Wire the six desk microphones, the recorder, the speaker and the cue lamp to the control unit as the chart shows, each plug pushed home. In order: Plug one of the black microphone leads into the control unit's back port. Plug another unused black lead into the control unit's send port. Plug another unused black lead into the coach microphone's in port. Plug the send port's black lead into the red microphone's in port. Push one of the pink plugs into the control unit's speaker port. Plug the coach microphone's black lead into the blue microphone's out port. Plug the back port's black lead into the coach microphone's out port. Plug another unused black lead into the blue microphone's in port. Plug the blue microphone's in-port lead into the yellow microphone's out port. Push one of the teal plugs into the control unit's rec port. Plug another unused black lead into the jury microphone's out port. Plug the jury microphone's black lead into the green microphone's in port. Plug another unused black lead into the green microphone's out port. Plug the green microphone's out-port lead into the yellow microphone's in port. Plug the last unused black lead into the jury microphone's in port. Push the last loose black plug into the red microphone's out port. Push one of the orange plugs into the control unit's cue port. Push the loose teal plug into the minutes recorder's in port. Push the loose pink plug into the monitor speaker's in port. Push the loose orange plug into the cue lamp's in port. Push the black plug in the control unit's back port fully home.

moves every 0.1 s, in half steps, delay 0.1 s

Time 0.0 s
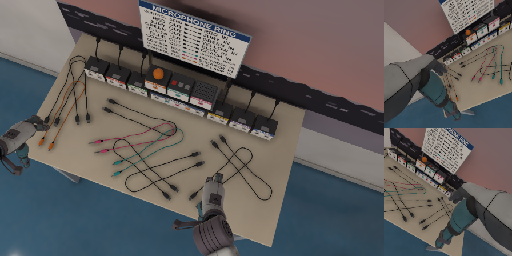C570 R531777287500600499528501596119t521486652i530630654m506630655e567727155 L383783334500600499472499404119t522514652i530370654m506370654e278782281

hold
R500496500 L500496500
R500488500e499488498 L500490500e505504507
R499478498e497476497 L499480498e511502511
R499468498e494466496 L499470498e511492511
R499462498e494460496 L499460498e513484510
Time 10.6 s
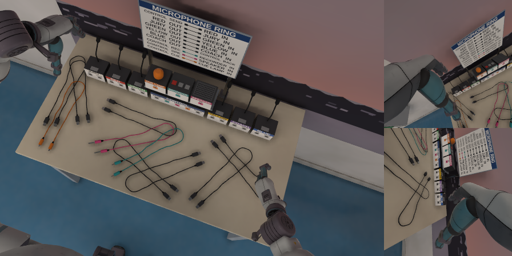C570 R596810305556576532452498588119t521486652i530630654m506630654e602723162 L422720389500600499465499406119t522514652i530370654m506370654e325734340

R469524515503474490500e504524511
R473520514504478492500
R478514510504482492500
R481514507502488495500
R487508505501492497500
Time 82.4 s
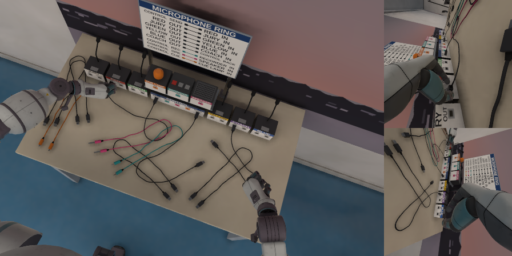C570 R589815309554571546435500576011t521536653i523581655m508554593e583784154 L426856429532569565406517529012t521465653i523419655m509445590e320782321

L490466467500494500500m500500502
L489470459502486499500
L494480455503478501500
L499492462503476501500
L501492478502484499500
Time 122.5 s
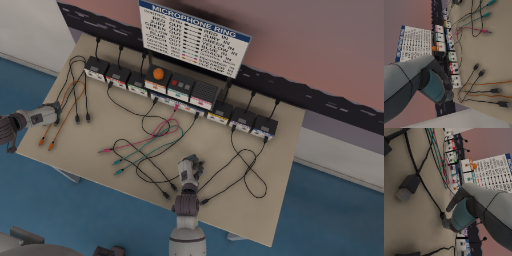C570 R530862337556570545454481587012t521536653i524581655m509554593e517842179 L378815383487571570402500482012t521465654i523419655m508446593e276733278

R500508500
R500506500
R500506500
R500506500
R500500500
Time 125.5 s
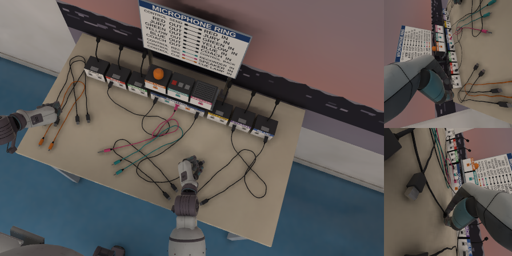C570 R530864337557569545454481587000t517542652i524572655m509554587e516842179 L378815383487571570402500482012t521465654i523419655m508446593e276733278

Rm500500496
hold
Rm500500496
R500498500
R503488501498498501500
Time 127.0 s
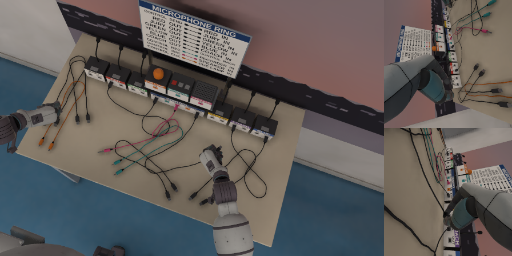C570 R554851352537569562426482565001t519542653i525572655m509555579e575811193 L378815384487571570402500482012t521465654i523419655m508446593e276733278

R552504526499478503500
R551504524499478503500e568412541
R556502526500480500500e535454536
R555504527500480500500e497504531
R550506526498478501500e474540533
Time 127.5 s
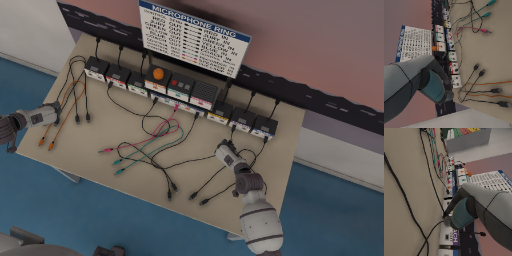C570 R567852358525570567415482549001t519543653i524573655m509555578e587797202 L378816384487571570402500482012t521465654i523419655m508446593e276733278

R552506530501478502500e468542541
R552518532500480500500
R547516534500486500500
R534522528500492500500t503516495i503483494
R520520518500496500500t502514496i502485495
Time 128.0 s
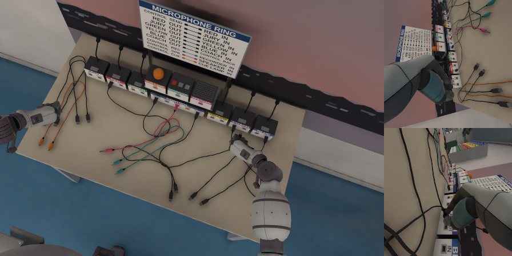C570 R579855366512570571408481534001t519543653i524573655m509555578e581805214 L378815384487571570402500482012t521465654i523419655m508446593e276733278

R512512510t501509498i501490497
R507504506t501507498i501492497
Rt502508498
hold
hold
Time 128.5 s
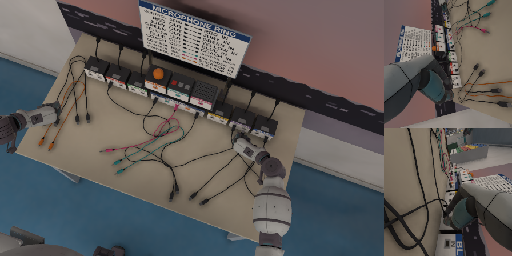C570 R581857369511569571408481533002t518542653i524573655m509555579e580805216 L378815383487571570402500482012t521465654i523419655m508446593e276733278

hold
hold
hold
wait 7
Rt500508498
hold
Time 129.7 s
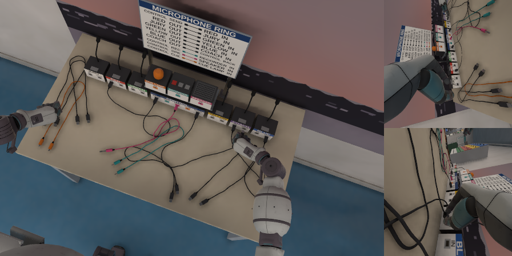C570 R581857369511570571408481533002t518542653i524573655m509555579e580805216 L378815383487571570402500482012t521465654i523419655m508446593e276733278

hold
hold
hold
hold
hold
hold
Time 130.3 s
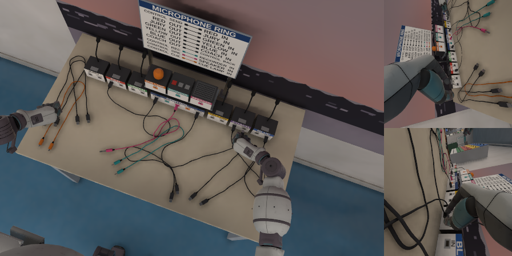C570 R581857369511570571408481533002t517542653i524573655m509555579e580805216 L378815383487571570402500482012t521465654i523419655m508446593e276733278

hold
hold
hold
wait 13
R499500503497508497500
R500500504496516495500
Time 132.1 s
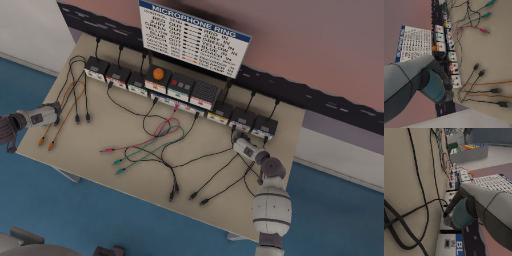C570 R581858369513570570408482535002t517542653i524573655m509555579e580805216 L378816384487571570402500482012t521465654i523419655m508446593e276733278

R502498510499516496500t502510497i502491497
R503498514t502511497i502489497
R504500518500504500500t501509498i501492498
R506500517
R504500511t502508498
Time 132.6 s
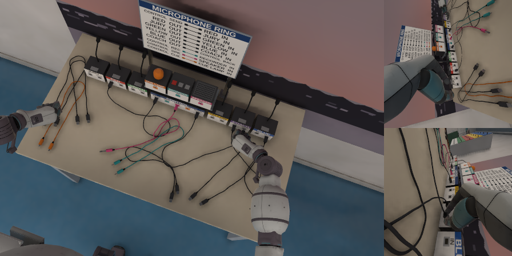C570 R582857372520571568411484543001t518542653i524573655m509555578e580804217 L378816383487571570402500482012t521465654i523419655m508446593e276733278

Rt502510497i502490497
Rt502512496i502488496
Rt502513496i502486496
Rt502515495i502485495
Rt503520493i503480492
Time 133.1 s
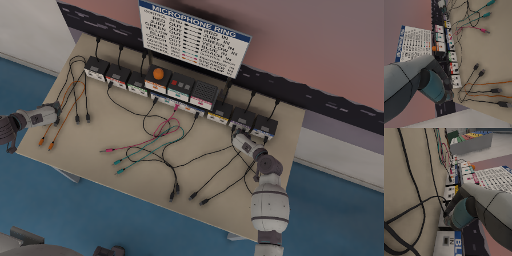C570 R582857373520571568411484543001t518543653i525573655m509555578e580804218 L378815383487571570402500482012t521465654i523419655m508446593e276733278

R502502506t504530488i505470487m500500501
R503502509t505532486i505468485
R505500513t505533486
R506502517
R508502521t505532487m500500499
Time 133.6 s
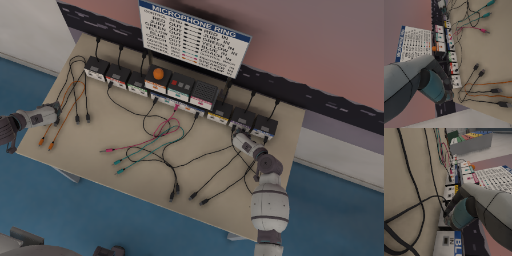C570 R583857373520571568411484543000t518544652i526572655m509555579e580805219 L378815383488571570402500482012t521465654i523419655m508446593e276733278

R508504521
R507504519t506532487i504468485
R506504517
hold
hold
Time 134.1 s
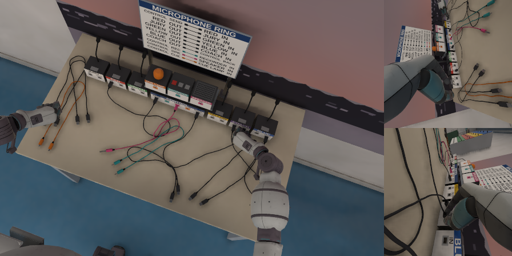C570 R583857375520571568411484543000t519543652i526572655m509555578e580805220 L378815383487571570402500482012t521465654i523419655m508446593e276733278

R502502506t506530488i504470486
R499500498t505526490i503474488
R499500498t505524492i503476490
Rt505522493i501478491
Rt504521493i500479492
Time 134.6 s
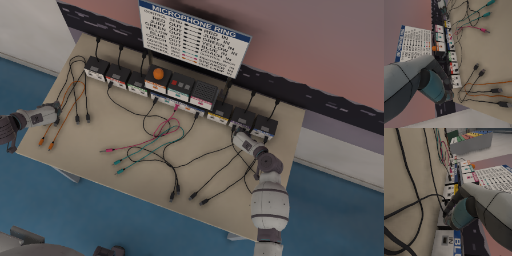C570 R583857374520570568411484543000t518543653i525572655m509555578e580805220 L378816384487571570402500482012t521465654i523419655m508446593e276733278

Rt505518495i502483494
Rt505511497i502489497m500501500
Rt505509498i501492497
Rt502504499i500495499 L508502497500498500500
Rt499500500i500499500m500499500 L523506492500496500500
Ri500499500 L547512483499492498500
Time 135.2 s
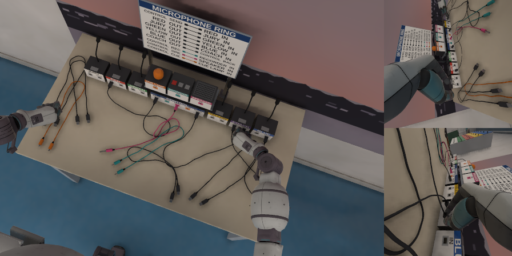C570 R583857374520570568411484543003t518542653i524573655m509556578e580805220 L379816383487571570402500481012t521465654i523419655m508446593e276733280

R501498502t500500499i500500499 L573518473501488497500
R500492500t501500499i500501499 L594522465502486495500
R498484494t501499500 L605526461502484495500
R495472481t501496500i500505500m500500501e520480473 L608528458502482495500
R489462464499502498500t502495500i499506500m500497504 L610526457502482495500
